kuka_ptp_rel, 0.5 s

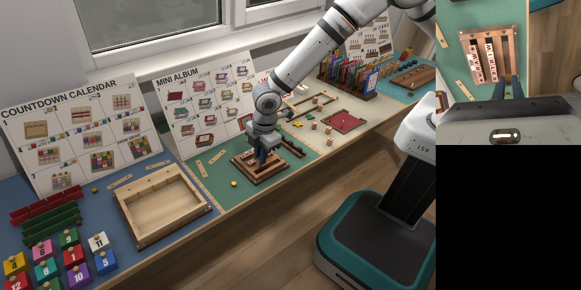R joints 42 49 92 1 38 -31, 499 -391 819, 1 0 -100, 19 98 0, 15. Torso joints 504. Base. Camera 1018 -24 1416, -51 -56 -65, -72 69 -3

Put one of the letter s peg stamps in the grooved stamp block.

PTP_REL {A1 -0.16, A2 0.68, A3 -0.46, A4 0.01, A5 -0.15, A6 -0.53}
GRIP(6.7)
